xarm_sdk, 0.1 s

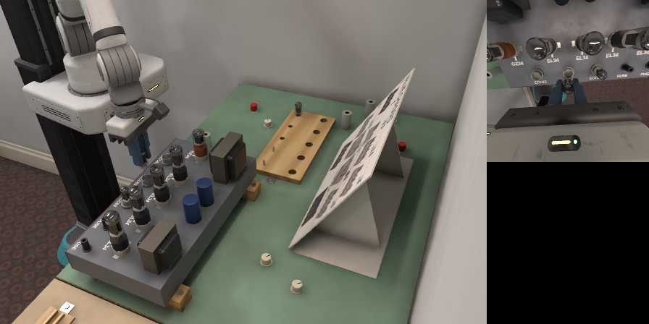R 458 -215 169, 0 0 -100, 15 -99 0, 19. Base. Camera 1132 -745 795, -47 63 -62, 83 56 -6
arm.set_servo_cartesian([457.7, -215.1, 168.8, -179.8, -0.2, 8.4])
arm.set_gripper_position(148)
base.move(0.0, 0.0, 0.0)

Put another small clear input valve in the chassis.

arm.set_servo_cartesian([457.8, -215.1, 161.6, -180.0, -0.3, 8.4])
arm.set_gripper_position(1)
